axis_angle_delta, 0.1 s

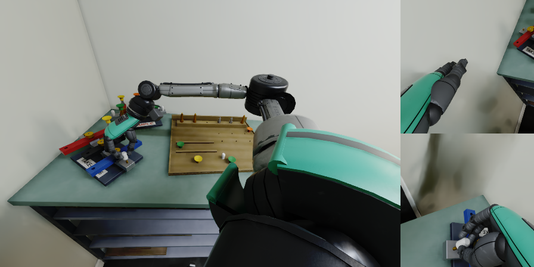R 470 -211 968, 0 3 -100, 37 93 3, 8, tips 15 36 124, 24 59 125, 6 59 125, -10 43 56, -22 42 51. L 392 126 1191, 0 1 -100, -100 0 0, 29, tips 55 -104 74, 27 -143 97, 4 -154 102, -17 -142 101, -40 -121 88. Base. Head -55 31. Camera 110 -73 1305, 42 -70 -58, -81 -57 11

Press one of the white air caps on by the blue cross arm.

right position: 0.1 -0.1 -0.5; rotation: 0.61 -0.79 0.03 0.5; gripper: 0.0; thumb: 0.1 1.2 -0.4; index: -0.1 -0.6 -0.2; middle: 0.0 -0.7 -0.3; ring: 0.0 0.0 0.0; little: 0.0 0.0 0.0
left position: 0.0 0.0 0.0; gripper: 2.9; thumb: 0.0 0.0 0.0; index: 0.0 0.1 0.1; middle: 0.0 0.1 0.1; ring: -0.1 -0.2 -0.3; little: 0.0 -0.2 -0.3
base: 0.0 0.0 0.0
